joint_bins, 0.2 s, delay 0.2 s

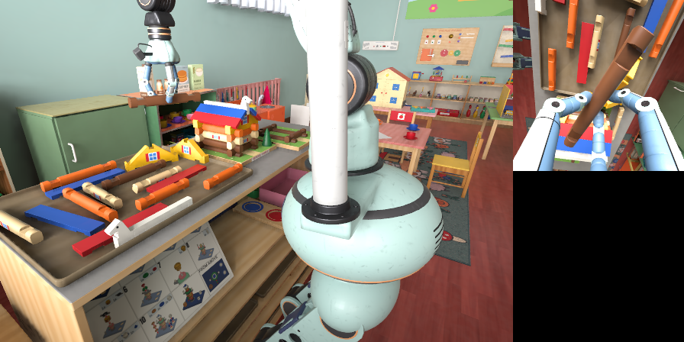R joints -4 16 97 0 59 21, 476 38 1062, 0 1 -100, 96 -29 0, 29, tips 0 -19 148, 21 12 147, -21 12 147. Torso joints 281. Base. Camera -218 603 1197, 51 -76 -40, -83 -56 1

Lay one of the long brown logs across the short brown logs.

148 123 132 131 128 130 26 128 128 128 128 128 128 128 128 128 128 128 128 128
